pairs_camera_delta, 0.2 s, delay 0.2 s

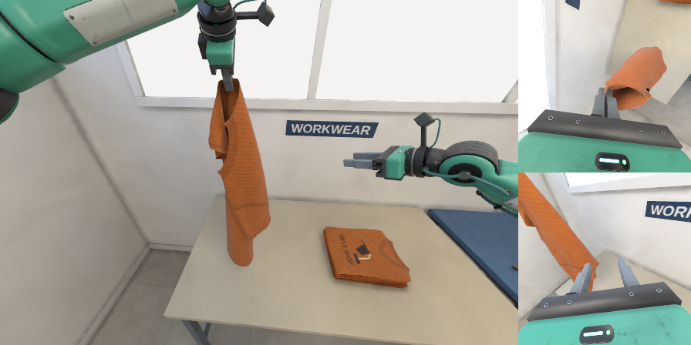R 270 -37 494, -62 -9 78, 75 -36 56, 50. L -78 -228 448, -1 36 93, 2 93 -36, 2. Base. Head -2 33. Camera 884, 0 -83 -55

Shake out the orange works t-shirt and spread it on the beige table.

R: position x=+3 y=+1 z=-2 rotation rx=+0.1 ry=-0.1 rz=+0.1 | L: position x=+3 y=-49 z=-37 rotation rx=-0.1 ry=-0.1 rz=+0.1 grip=-2 | base forward=+0 left=+0 turn_left=+0.0
